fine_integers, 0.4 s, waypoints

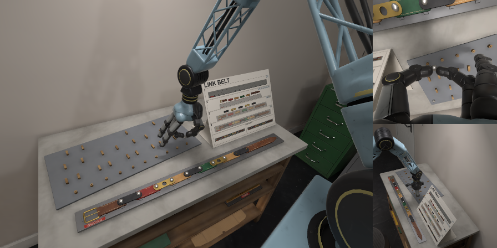R 639 -168 79, 3 4 -100, 43 90 5, 6, tips 0 -17 158, 30 100 174, 0 12 160, -30 98 175. Camera 161 298 633, 57 -57 -59, -67 -74 6
63937,-16845,7873,6963,30391,752,599,0,-1685,15795,3034,10007,17444,0,1244,16025,-3034,9820,17532

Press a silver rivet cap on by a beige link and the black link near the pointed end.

54698,-20683,7555,-444,31477,835,0,0,-1277,15553,3034,9966,17465,0,541,15681,-3034,9891,17485
